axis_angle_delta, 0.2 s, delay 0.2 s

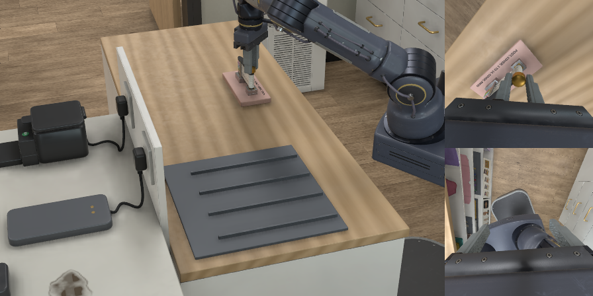R 251 -169 281, 0 0 -100, -31 -95 0, 110. L 537 224 101, 0 0 -100, -17 99 0, 25. Base. Camera -666 1672 1000, 57 -63 -53, -75 -66 -2

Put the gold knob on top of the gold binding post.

right position: 0.0 0.0 0.0
left position: 0.0 0.0 -0.2; rotation: 0.13 0.15 -0.98 1.2; gripper: 4.0
base: 0.0 0.0 0.0
